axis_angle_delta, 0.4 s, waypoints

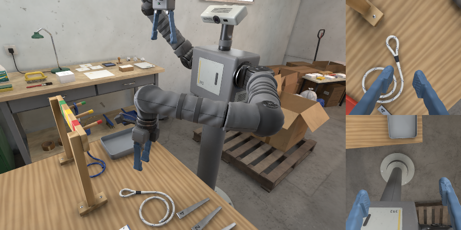R 327 -94 507, 0 0 -100, 17 -99 0, 124. L 600 219 141, 11 -7 -99, -81 -59 -5, 36. Camera 808 716 627, -49 -73 -48, -84 55 3

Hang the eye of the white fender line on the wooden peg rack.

right position: 0.0 0.0 0.0; rotation: 0.45 0.88 -0.14 0.1
left position: 2.9 0.1 -9.6; rotation: -0.16 -0.01 0.99 23.9
